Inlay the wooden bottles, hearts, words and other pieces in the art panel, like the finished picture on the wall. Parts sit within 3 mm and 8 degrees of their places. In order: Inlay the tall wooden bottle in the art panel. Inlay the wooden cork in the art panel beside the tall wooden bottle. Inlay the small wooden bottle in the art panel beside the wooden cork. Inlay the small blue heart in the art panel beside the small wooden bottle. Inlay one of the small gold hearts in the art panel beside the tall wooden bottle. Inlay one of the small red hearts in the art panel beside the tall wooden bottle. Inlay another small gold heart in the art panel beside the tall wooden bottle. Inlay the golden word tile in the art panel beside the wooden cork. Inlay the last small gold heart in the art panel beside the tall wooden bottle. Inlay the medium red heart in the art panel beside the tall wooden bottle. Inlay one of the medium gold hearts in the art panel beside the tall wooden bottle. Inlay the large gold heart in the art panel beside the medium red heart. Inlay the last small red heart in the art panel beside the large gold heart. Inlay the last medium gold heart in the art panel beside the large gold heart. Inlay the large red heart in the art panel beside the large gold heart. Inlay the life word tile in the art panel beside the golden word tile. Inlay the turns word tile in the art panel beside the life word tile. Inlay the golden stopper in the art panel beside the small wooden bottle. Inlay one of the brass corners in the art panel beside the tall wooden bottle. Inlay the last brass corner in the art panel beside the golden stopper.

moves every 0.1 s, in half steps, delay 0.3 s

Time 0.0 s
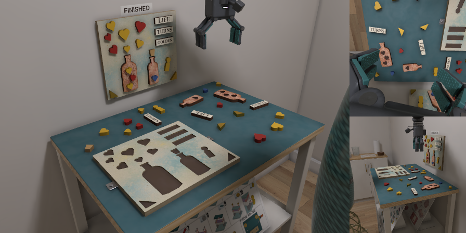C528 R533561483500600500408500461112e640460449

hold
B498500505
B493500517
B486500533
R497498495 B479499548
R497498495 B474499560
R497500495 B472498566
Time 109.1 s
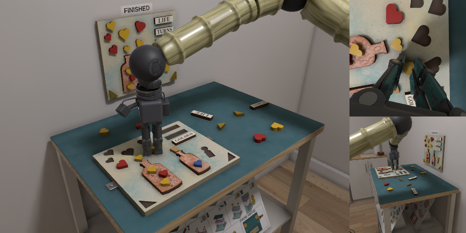C528 R482611415499600499481500598022e583520473

hold
hold
R500494500
R500484500
R502476501500502500500e508496502
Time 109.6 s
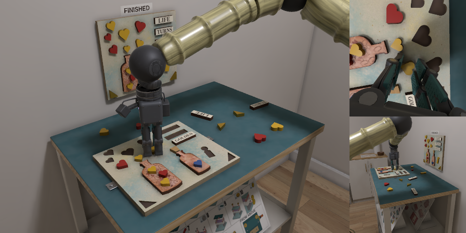C528 R482611415500600500481500598029e583520473

R506474502500504500500
R519476508500516500529
R540480514500532500500
R566486523500542500500
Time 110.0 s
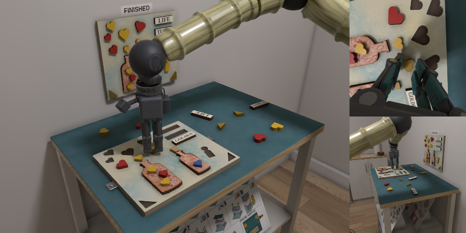C528 R483607415499600499483501598029e584519473

R589490530498546499500e575466529
R600494535498548499500e589470536
R602498536500548500500e592470533
R604500536501546498500e594472527
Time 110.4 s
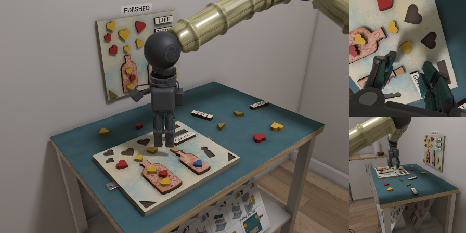C528 R494604419499600500507500600058e592513476

R604498536501546498500e597472524
R604498536499548497500e598476522
R604500536499548497500e601480519
R604500536501548498500e604484516
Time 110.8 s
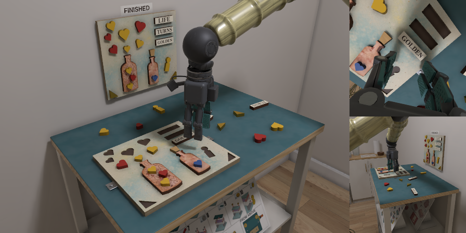C528 R516603427499600500542501591058e613506483

R604500536501548498500e607488512
R604498536501548498500e610492509
R604500536499548497500e613498508
R604500536499546497500e616504505
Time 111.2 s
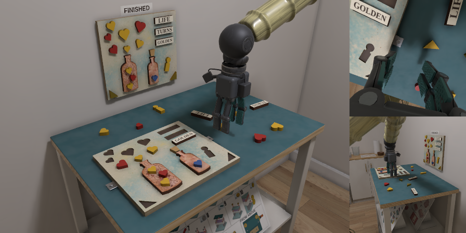C528 R539603435499600500572501569058e636502487

R604502536501546498500e619512501
R593504531501546498500e607516500
R574508525501546498500e585514497
R549512517501536496500e551510497
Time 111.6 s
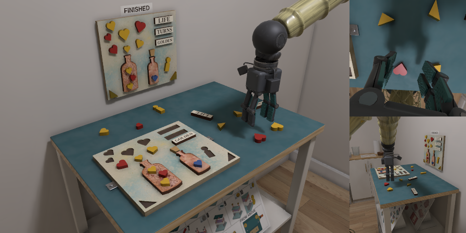C528 R565604443499600499594501535058e669502489

R524516510501522496500
R509518505501510498500
R501514503
R500508500
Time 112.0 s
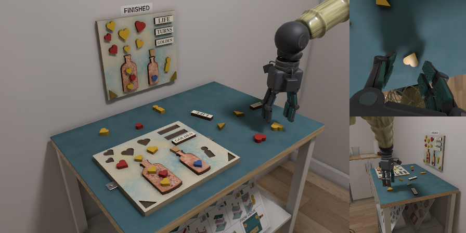C528 R577606447499600500599501510058e681505488

hold
hold
hold
R500512500500500500494
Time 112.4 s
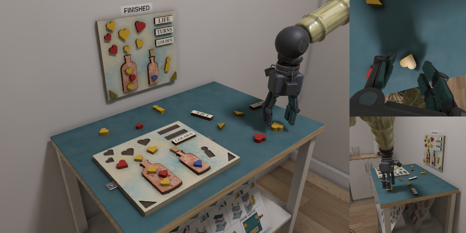C528 R577608448500600500600500507058e682506489

R500522500500502500500
R502522501
R500516500
R500508500
R499504497500500500473
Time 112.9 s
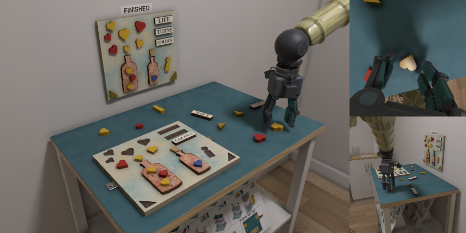C528 R578611448500600500600500507058e680506489

hold
R500500500
hold
R500498500
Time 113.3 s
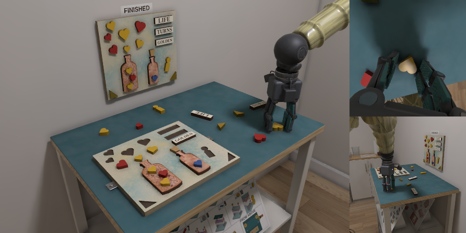C528 R578613448500600500600500507040e679507490

R501488498
R499478497
R496466499500504500500e509492492
R489460496500510500500e503486490
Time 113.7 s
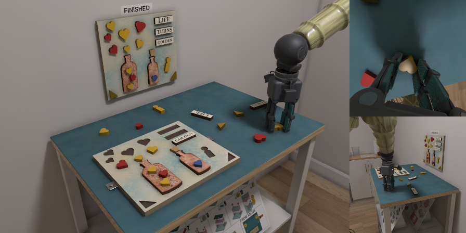C528 R578613448500600500600500507035e680507490

R469464491500522500500e473470487
R447474483500538500500e438456483
R424484476501550498500e407446475
R408490473500556500500e390446470
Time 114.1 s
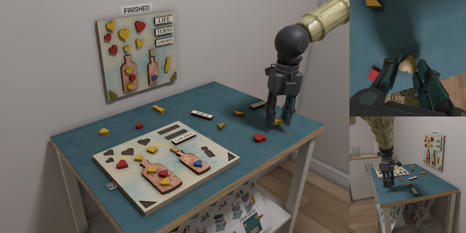C528 R577607447500600500600500503035e681505488

R402494472499556502500e385450466
R401498469499558502500e386456463
R401500469501558503500e388464457
R402500472501558503500e393468454
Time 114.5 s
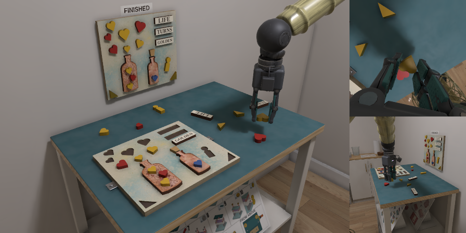C528 R561602443501600500595499468035e662493483

R402500472499558502500e396472451
R402500472499558502500e400476446
R402500472500558500500e403480443
R402498472499558502500e406484439
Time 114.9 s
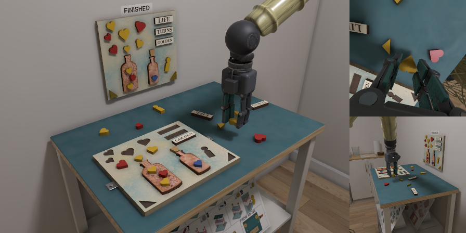C528 R539602437501600500572500430035e637485474

R402500472501560503500e408490438
R402500472501560503500
R403500470499558502500
R403500470499558502500
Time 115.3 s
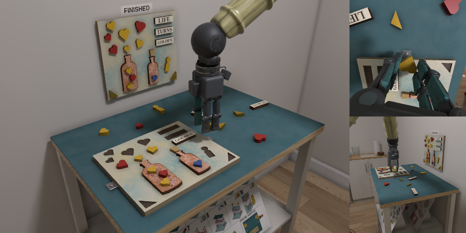C528 R517602430501600500535500406035e614480461

R402500472500558500500e420510435
R402500472500558500500e421516436
R402502472501558503500e424518435
R406502473501558503500
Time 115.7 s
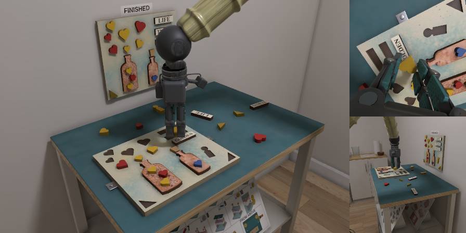C528 R496602424501600500490500401035e594480447

R419504477499552502500
R438510483499544502500
R463514491501528503500
R484518497502514501500
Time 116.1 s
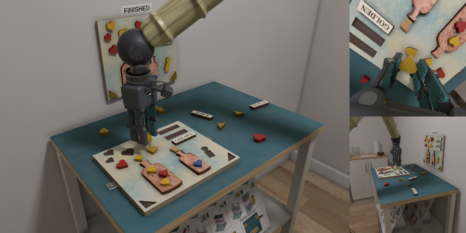C528 R474603418501600500447500415035e577484432

R497516501
R500512500
hold
hold
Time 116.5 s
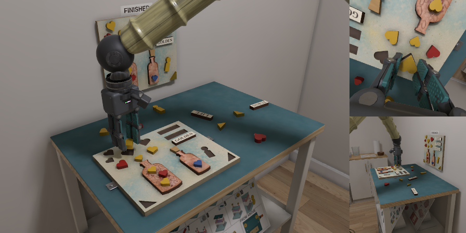C528 R465606415501600500429500429035e568488425

hold
hold
R500506500
R500512500499498502500
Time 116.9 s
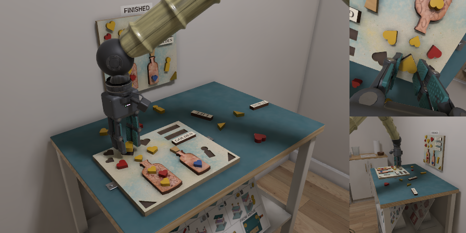C528 R465607415501600500429500430035e568489424

R500514500
R502512501
R500512500
R500512500
hold
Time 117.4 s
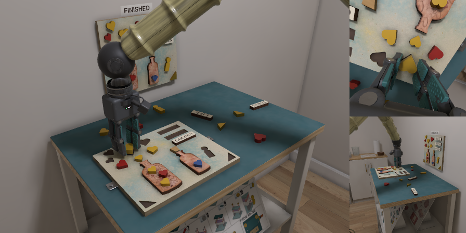C528 R465609415500600500430500429035e567489425

hold
R500502500501500498510
R500502500501500498509
R500502500500500500500
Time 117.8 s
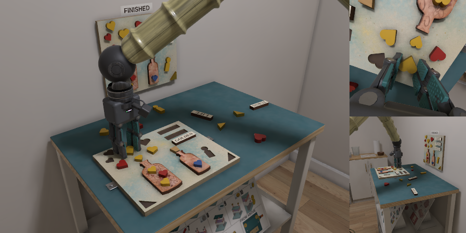C528 R465611415500600500430500429035e567490425

hold
hold
R500490500
R500478500
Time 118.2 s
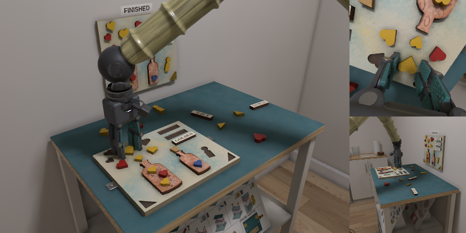C528 R465611415500600500430500429044e566490425

R501472503500496500500e512492510
R501472511500490500497
R501478532500478500500
R504482554500462500500
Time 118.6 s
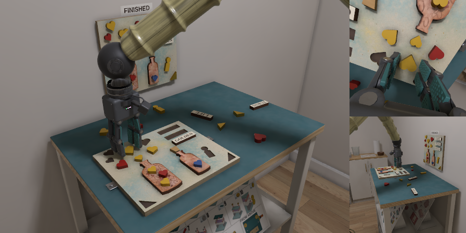C528 R465608415500600500430500429044e567489425

R507488580500452500500
R506494596500446500500
R507500600500442500500e528538586
R506504596500444500500e526542584
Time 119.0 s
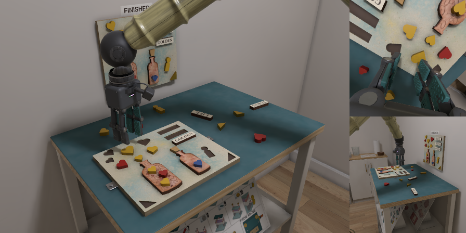C528 R465604424500600500447500415041e571489432

R505506585500450500500
R505510564500456500500
R503514537500470500500
R501518517500486500500
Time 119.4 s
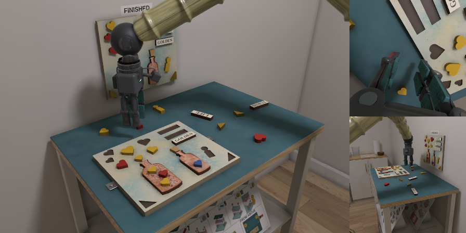C528 R467604446500600499487499401041e577497450

R498516506502496501500
R500512500
hold
hold
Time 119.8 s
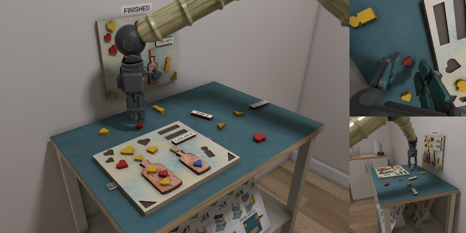C528 R467607453500600499506499400041e579503457

hold
R501512498500500500494
R499522496
R499524497500502500500
R500516500
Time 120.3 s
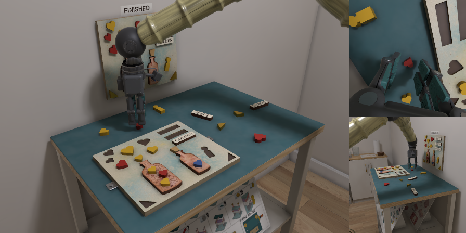C528 R468608453500600500506500400041e578503457

R502508501
hold
hold
R499500497500500500477
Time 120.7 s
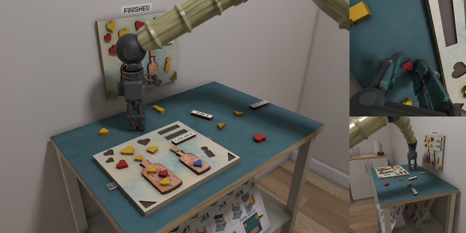C528 R467613453500600500505500400035e577505457

hold
R500500500
hold
R500498500
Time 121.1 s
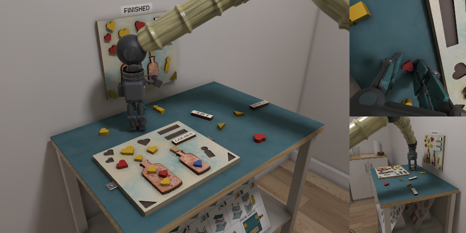C528 R467613453500600500505500400035e577505457

R501488498
R501478498
R499466496500502500500e509490499
R497460489500506500500
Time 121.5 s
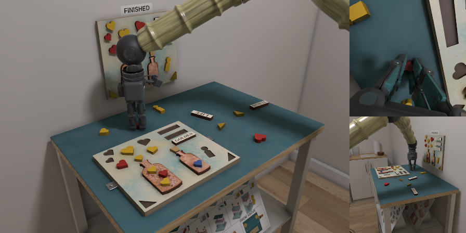C528 R467613453500600500505500400017e577505457

R492464470500512500500
R485472447500518500500
R478484424501520498500
R474492408500518500500e468486448
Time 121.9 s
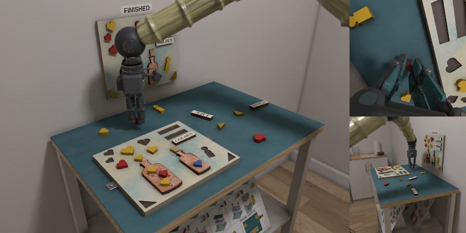C528 R467607452500600500503500400017e578502456

R474494402500518500500e469488446
R474498402500518500500e466490441
R472502401500518500500e465494439
R473504404497520501500
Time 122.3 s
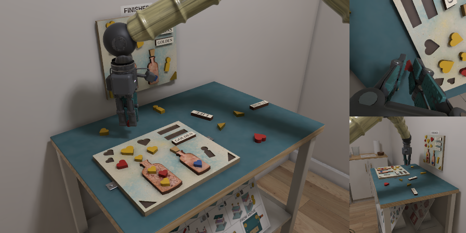C528 R463602436500600500489500401017e573498446

R477504418497520501500
R484508438500518500500
R490514464500514500500
R497518484500508500500
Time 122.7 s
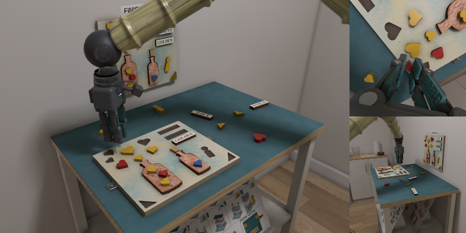C528 R457603415500600500475500403017e565496433

R499516497
R501512498500502500500
R501506498
hold
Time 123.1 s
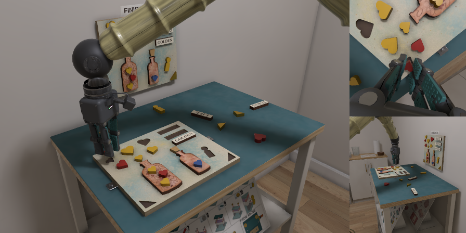C528 R454605406500600500465500406017e561496425

hold
R500506500
R501510498500502500500
R503512499
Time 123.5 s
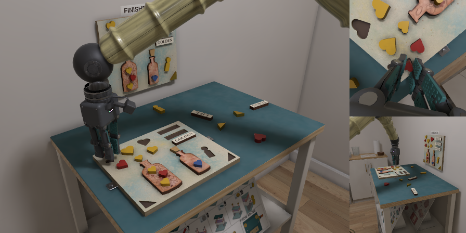C528 R454607405500600500464500407017e560497425

R502512501
R500512500
R498512499
R500508500
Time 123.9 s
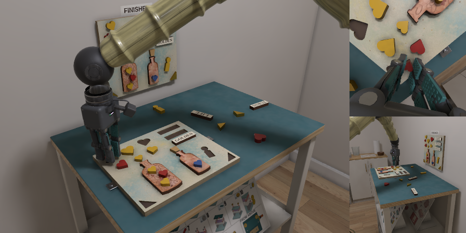C528 R454609405501600500463500407017e560497425

hold
hold
R500502500500500500511
hold
hold
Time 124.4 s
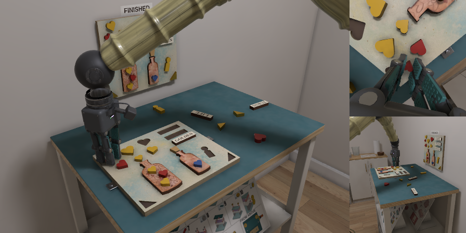C528 R454611405500600500463500407017e559498425

hold
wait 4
R500494500
R500484500
R499476504500498500500e508496509
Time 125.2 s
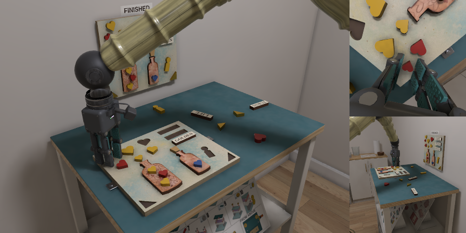C528 R454611405500600500463500407028e559498425

R498472506500494500500
R494476519500490500519
R488480540500482500500
R480486559500478500500
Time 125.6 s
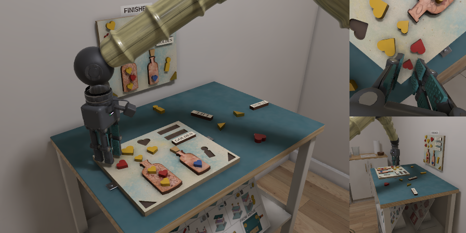C528 R454608406500600500463500407028e560497425

R476492570500476500500
R476498572500476500500
R475498574500478500500e495540542
R475500574500476500500
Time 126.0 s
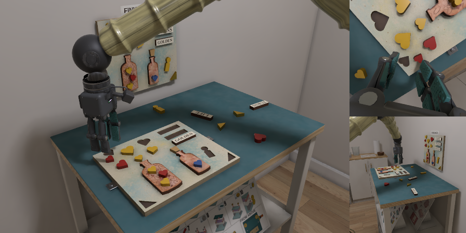C528 R451604414500600500475500403047e561499430

R475504574500476500500
R477506568499476502500
R479508562499476502500
R485512548502480501500
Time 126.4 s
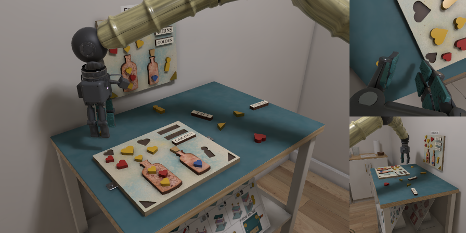C528 R446603430501600499494499400047e560508439

R490516524502488501500
R496516507502494501500
R499512502
R500510500
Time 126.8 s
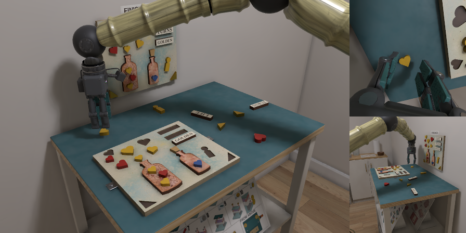C528 R442605444500600499511499401047e558517444

R501504498500500500500
hold
hold
hold
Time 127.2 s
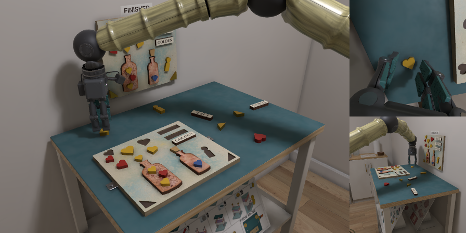C528 R441608445500600499514499401047e557519444

R501512498500500500494
R501522498500502500500
R499524497
R498516499e498512506
R500508500
